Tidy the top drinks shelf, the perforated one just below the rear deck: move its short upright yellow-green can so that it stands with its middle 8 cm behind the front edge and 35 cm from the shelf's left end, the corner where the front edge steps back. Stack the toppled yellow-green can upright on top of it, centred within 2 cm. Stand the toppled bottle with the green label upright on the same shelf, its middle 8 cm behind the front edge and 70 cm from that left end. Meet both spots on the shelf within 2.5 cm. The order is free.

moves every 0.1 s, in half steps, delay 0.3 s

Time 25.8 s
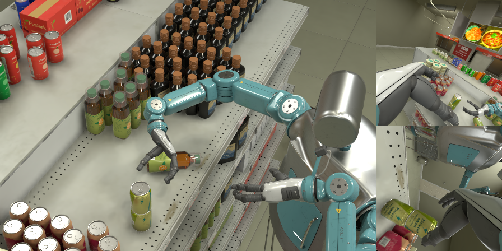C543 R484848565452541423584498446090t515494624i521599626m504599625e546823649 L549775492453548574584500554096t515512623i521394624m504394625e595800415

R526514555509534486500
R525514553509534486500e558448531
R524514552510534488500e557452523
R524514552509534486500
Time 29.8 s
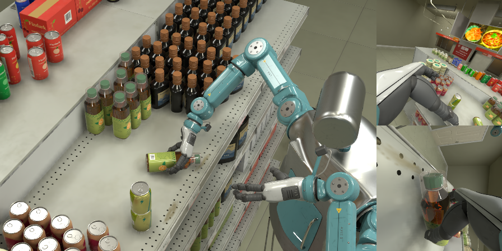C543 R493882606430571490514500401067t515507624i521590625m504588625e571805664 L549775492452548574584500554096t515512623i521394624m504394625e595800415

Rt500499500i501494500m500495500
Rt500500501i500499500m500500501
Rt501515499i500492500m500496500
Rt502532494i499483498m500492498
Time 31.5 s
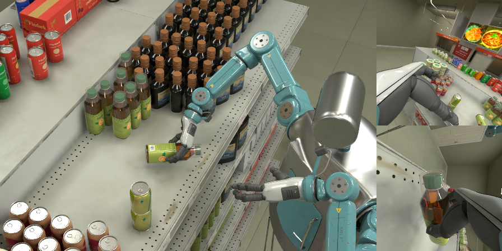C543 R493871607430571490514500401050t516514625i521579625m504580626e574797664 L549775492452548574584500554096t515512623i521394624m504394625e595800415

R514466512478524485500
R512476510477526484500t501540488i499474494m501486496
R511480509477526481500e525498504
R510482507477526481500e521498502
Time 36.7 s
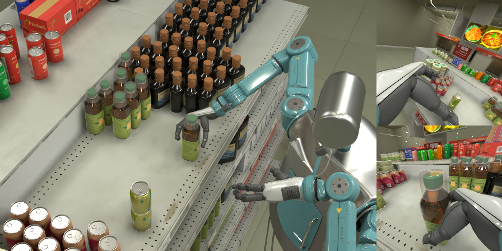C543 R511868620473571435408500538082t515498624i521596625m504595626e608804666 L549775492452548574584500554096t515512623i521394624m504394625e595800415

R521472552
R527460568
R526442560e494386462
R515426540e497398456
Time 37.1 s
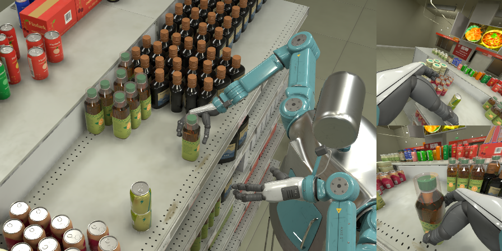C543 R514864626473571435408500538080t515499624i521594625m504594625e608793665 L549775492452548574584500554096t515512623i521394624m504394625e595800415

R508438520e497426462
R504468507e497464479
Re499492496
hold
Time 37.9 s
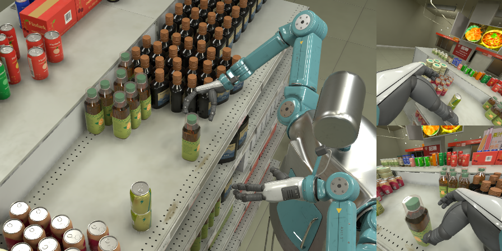C543 R518850636473571435408500538080t515499624i521594625m504594625e607770655 L549775492452548574584500554096t515512623i521394624m504394625e595800415

hold
hold
hold
hold
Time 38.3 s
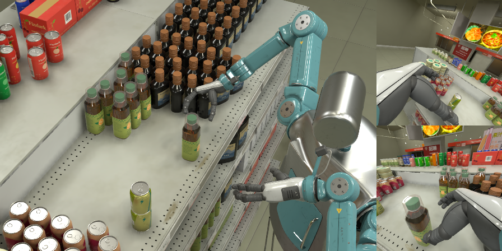C543 R518850636473571435408500538080t515499624i521594625m504594625e607770655 L549775492452548574584500554096t515512623i521394624m504394625e595800415

hold
hold
hold
hold
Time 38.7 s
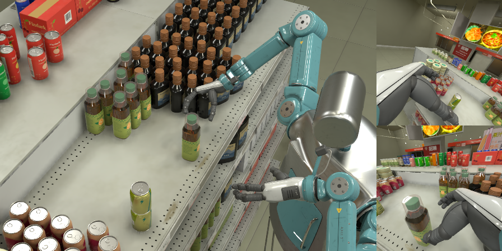C543 R518850636473571435408500538080t515499624i521594625m504594625e607770655 L549775492452548574584500554096t515512623i521394624m504394625e595800415

hold
hold
hold
hold
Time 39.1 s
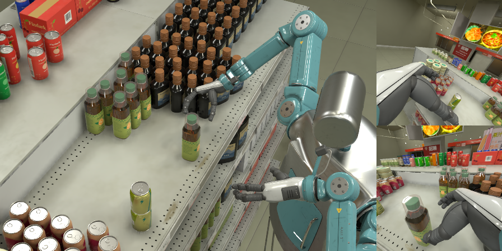C543 R518850636473571435408500538080t515499624i521594625m504594625e607770655 L549775492452548574584500554096t515512623i521394624m504394625e595800415

done
